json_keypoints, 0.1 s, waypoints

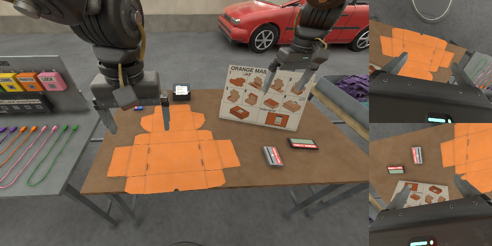R 539 -377 346, 0 0 -100, 0 100 0, 110. L 381 71 366, 0 0 -100, 0 100 0, 110. Base. Camera 132 -7 613, 71 -7 -70, -9 -100 0
{"right": {"points": [539.5, -376.6, 466.1, 539.3, -441.7, 346.1, 539.3, -311.7, 346.0]}, "left": {"points": [380.9, 71.5, 486.3, 380.8, 136.4, 366.2, 380.9, 6.4, 366.3]}, "base": [0.0, 0.0, 0.000]}

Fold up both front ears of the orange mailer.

{"right": {"points": [528.7, -364.1, 452.7, 539.0, -408.0, 332.8, 518.0, -320.4, 332.7]}, "left": {"points": [382.7, 83.2, 472.2, 372.0, 127.0, 352.2, 393.1, 39.5, 352.2]}, "base": [0.0, 0.0, -0.001]}
